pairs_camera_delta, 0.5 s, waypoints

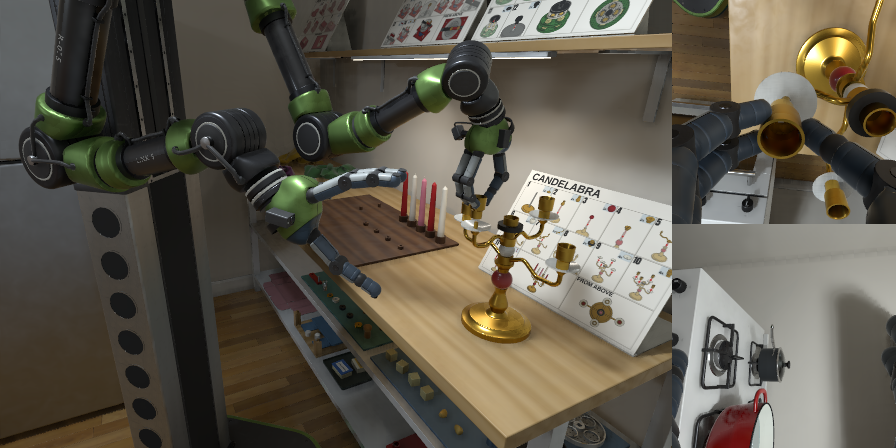R 52 13 508, 90 28 -34, 13 -91 -40, 126, tips 0 -75 146, 12 74 147, -12 74 147. L 270 -48 799, -4 94 33, 90 -11 42, 18, tips 0 18 144, 12 -16 145, -12 -18 145. Base. Camera 535, 0 -93 -36

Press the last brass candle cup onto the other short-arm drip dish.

R: position x=+0 y=+0 z=+0 thumb thumb_x=+0 thumb_y=+0 thumb_z=+0 index index_x=+0 index_y=+0 index_z=+0 middle middle_x=+0 middle_y=+0 middle_z=+0 | L: position x=+1 y=+13 z=+7 grip=-15 thumb thumb_x=+0 thumb_y=-18 thumb_z=-7 index index_x=+0 index_y=+15 index_z=-6 middle middle_x=+0 middle_y=+18 middle_z=-8 | base forward=+0 left=+0 turn_left=+0.0
